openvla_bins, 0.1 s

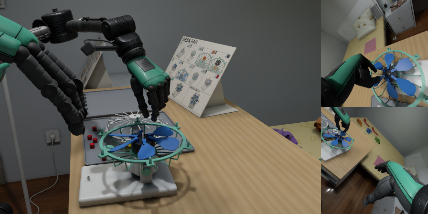R -150 20 299, 1 94 34, 92 -14 37, 96, tips 15 -12 123, 21 106 124, 4 106 125, -13 107 122, -28 104 102. L -25 18 713, 8 90 42, -67 -26 69, 5, tips 16 -33 125, 16 -61 125, 7 -44 71, -10 -41 62, -22 -40 57. Base. Camera 442, -1 -94 -34

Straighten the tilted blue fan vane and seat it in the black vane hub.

128 128 128 128 128 128 255 128 128 128 128 128 128 128 128 128 128 128 128 128 128 128 128 128 128 128 128 128 15 128 128 128 127 127 128 128 129 129 128 128 128 128 128 128 128 128 128
